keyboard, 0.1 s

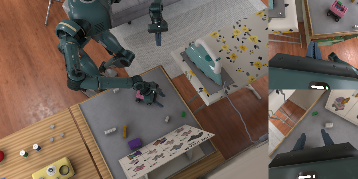R 168 1296 561, 66 73 -15, -22 0 -98, 54. L 162 1263 917, 11 75 -65, -99 1 -15, 3. Base. Camera 1391, 1 90 44, 100 -1 0

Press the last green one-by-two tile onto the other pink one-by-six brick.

R> d19 f4 s9 q1 L> z4
